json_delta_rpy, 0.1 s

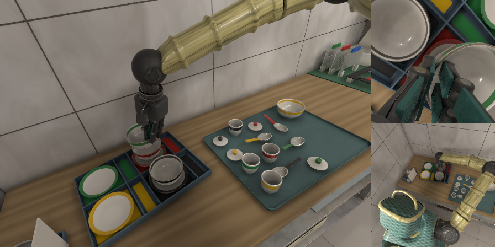R 769 -10 174, 20 8 -98, 90 38 22, 9. Base. Camera 299 162 559, 68 -43 -59, -60 -79 -11

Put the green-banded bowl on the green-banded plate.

{"arm": {"position": {"x": 6.6, "y": 23.1, "z": -5.0}, "rotation": {"roll": 0.1, "pitch": 0.2, "yaw": 3.0}, "grip": 0.00}}
